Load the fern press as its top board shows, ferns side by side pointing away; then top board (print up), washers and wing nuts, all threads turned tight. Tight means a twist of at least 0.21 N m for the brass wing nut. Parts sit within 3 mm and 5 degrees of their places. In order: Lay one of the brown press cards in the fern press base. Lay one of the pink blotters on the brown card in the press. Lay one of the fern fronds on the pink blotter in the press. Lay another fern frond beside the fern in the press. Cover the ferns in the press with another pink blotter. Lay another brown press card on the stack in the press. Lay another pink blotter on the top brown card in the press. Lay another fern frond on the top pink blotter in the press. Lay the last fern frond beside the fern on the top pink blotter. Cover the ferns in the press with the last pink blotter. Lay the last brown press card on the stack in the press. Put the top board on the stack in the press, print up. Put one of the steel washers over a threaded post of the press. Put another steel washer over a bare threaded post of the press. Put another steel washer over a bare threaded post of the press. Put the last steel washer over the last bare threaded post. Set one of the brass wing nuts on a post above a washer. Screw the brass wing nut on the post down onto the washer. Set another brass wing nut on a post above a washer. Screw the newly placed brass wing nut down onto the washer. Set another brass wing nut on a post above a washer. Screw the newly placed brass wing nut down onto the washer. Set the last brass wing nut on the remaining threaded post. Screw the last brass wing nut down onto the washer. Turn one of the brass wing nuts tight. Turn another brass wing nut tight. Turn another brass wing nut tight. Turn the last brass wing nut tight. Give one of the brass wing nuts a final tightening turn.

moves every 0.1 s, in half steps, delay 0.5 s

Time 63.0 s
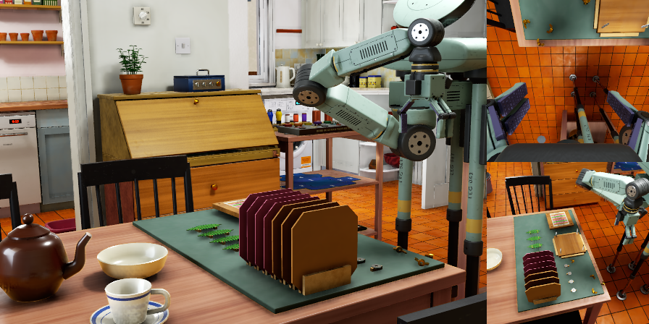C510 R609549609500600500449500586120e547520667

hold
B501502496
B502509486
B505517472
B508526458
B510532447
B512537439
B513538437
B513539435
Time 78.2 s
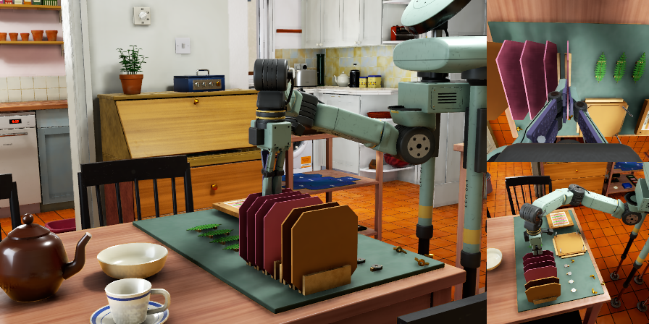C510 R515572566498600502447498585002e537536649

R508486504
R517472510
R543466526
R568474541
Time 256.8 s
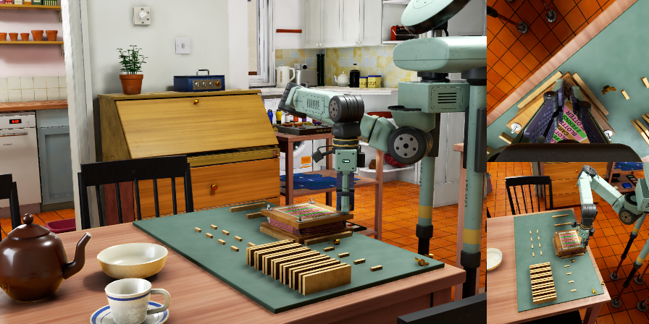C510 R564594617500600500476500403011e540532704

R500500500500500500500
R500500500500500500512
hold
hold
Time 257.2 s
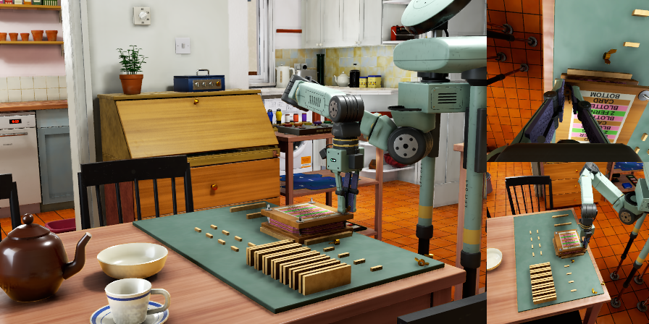C510 R564594617500600500417500444011e543527705

hold
R500500500500492500515
R500500500500454500500
R500500500500410500500e478548496
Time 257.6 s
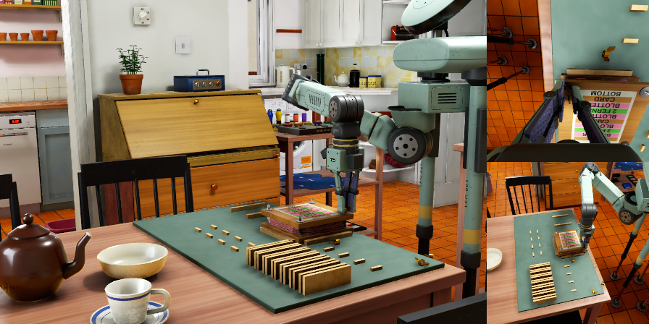C510 R564594617500600500416500446013e543526705

R500500500500386500500
R502500499500380500500
R502500499501380502500
R500500500501380502500e479556488
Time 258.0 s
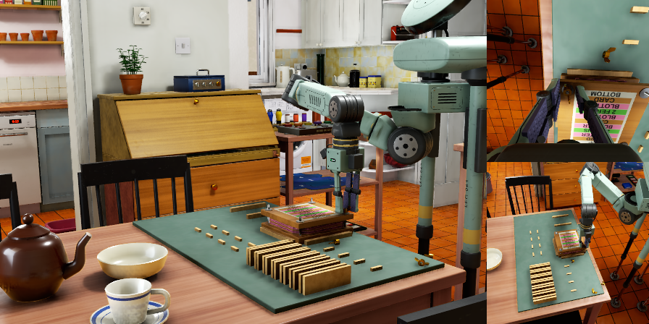C510 R564594617500600500419500442030e543526705

R500502500500380500500
R500502500500378500500e488542489
R500500500500380500500e496512498
R501500502501380502500e499502498
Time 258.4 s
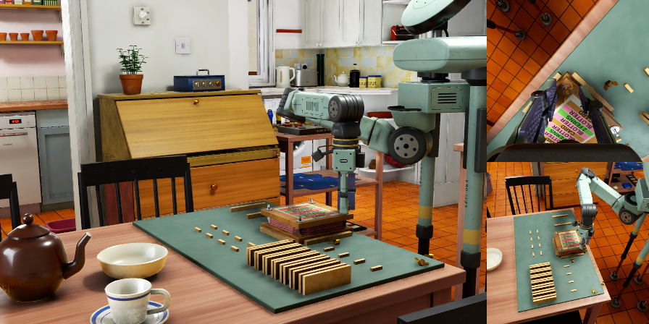C510 R564594617501600500484500401038e538536704

R501500502501380502500e501494502
R500500500500378500500e500500500
R500500500500380500500e502494503
R500500500500382500500
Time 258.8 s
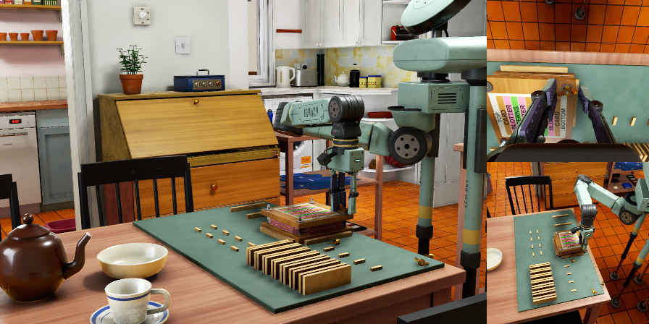C510 R564594617500600500563500422038e535547702

R501500502500380500500e501500502
R500500500500382500500e500502497
R498500501501380502500e504486502
R498500501500380500500
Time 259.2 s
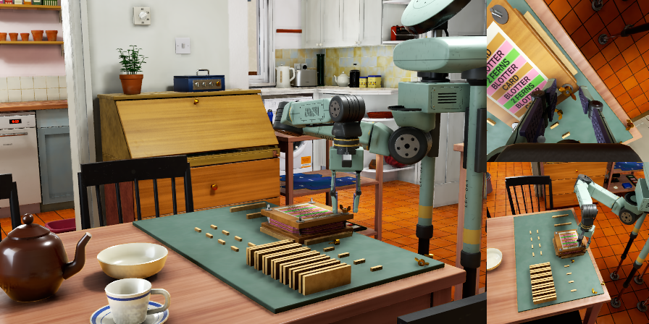C510 R564594617500600500599500485038e535546702

R498500501500382500500e502496503
R500500500500380500500e499506498
R500500500501382502500e502490499
R500500500501380502500e498506497
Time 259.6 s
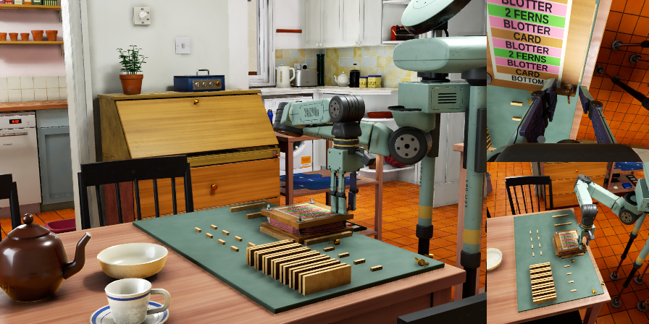C510 R564594617500600500570500572038e535547702

R497500500501380502500e502492499
R500500500500378500500e500502497
R500500500502378499500e503488500
R500500500502380499500e499502498
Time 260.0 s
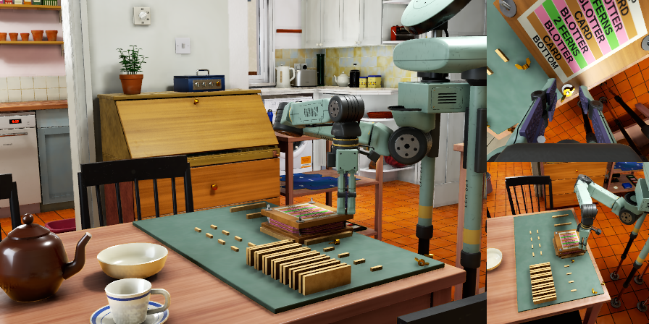C510 R564594617500600500493500600038e535547702

R499500498500382500500
R499500498500390500500
R500500500500428500500
R500500500500470500500
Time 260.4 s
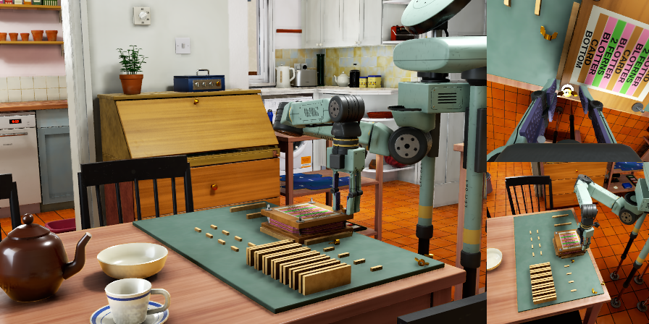C510 R564594617500600500420500560038e535547702

hold
hold
R500500500500500500483
hold
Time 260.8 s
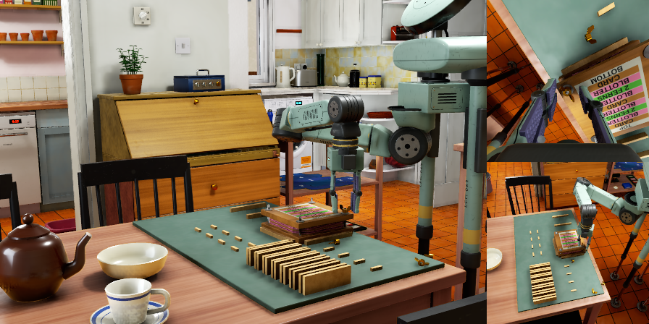C510 R564594617500600500401500486038e534551701

hold
hold
hold
hold
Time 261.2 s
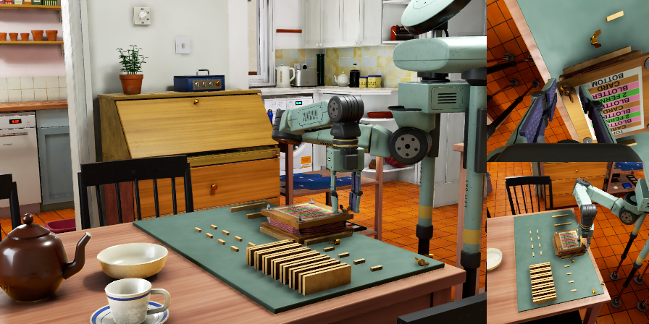C510 R564594617500600500402500480038e534553700

R499500498500508500479
R499500498500548500500
R500500500500590500500
R498500501501616502500e514444517
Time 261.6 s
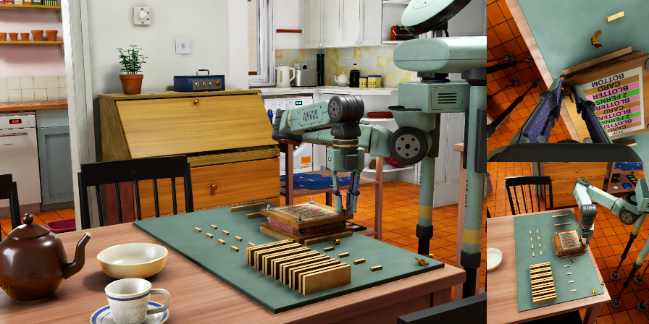C510 R564594617501600500402501480021e534553700

R500500503500622500500
R501500502500620500500
R501500502500622500500
R503500500500620500500
R503500500500620500500
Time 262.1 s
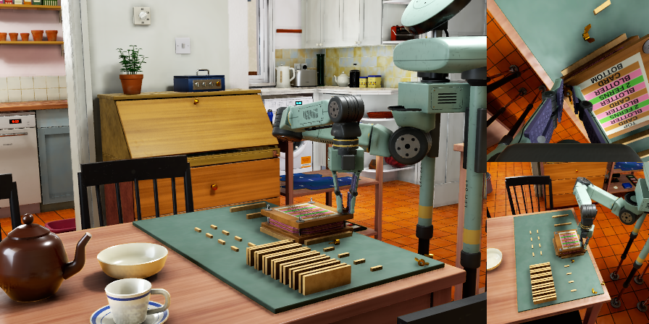C510 R564594617500600500400500510013e534549701

R503500500500618500500e510476503
R503500500498618501500e498504501
R503500498498618501500e497504500
R503500498498622501500e496508498
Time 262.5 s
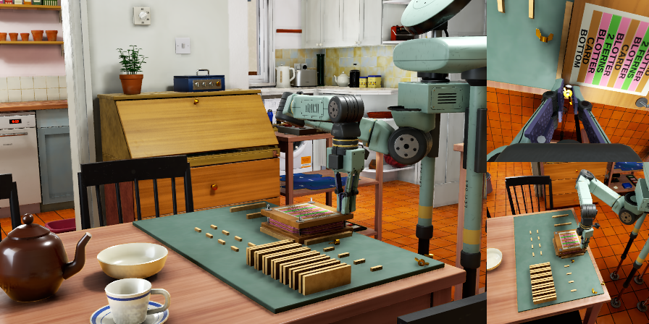C510 R564594617500600500443500582012e538538704

R503500498498620501500e503494500
R502500496497618500500e500502500
R502500496498620501500e502496499
R501500494498620501500e496504498
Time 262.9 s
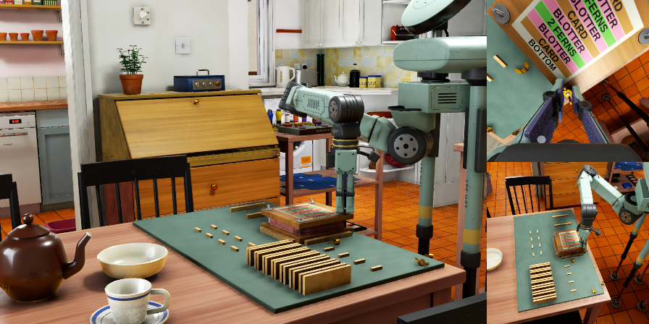C510 R564594618500600501522499598012e540532705

R501500494498620501500e497504500
R500500493498620501500e497502500
R498500494498618501500e496508498
R498500494498622501500e500496497
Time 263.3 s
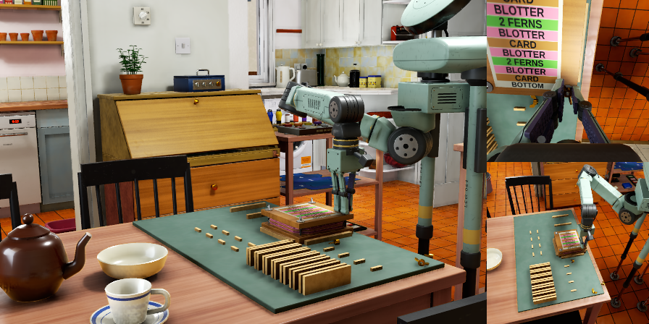C510 R564594618500600501588499547012e540532705

R498500494498622501500e499500498
R498500494500622503500e502490496
R497500495500620503500e496506498
R497500495500620503500e502494499
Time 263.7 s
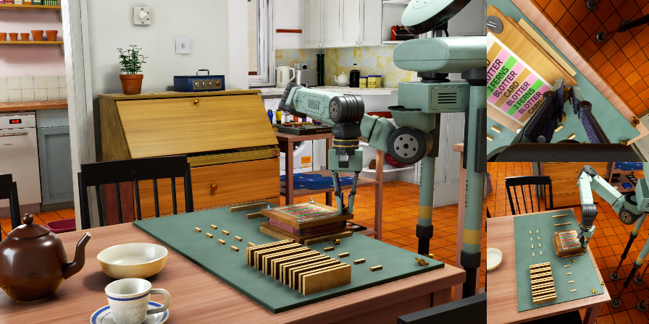C510 R564594618501600501594500466012e540533705

R496500498498620501500e500502497
R496500498498620501500e507486503
R496500498501622502500
R497500500501614502500
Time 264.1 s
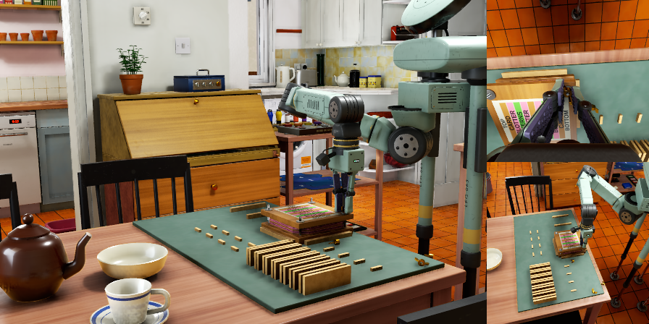C510 R564594618501600500537500407012e540532705

R497500500500574500500e517466503
hold
R498500501500504500500
hold
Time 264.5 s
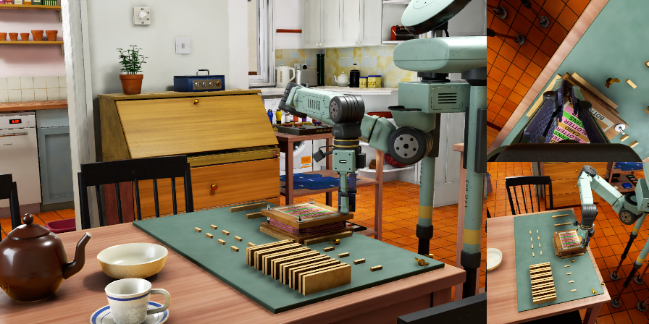C510 R564594617501600500455500411012e540532705

R498500501500500500511
hold
hold
hold
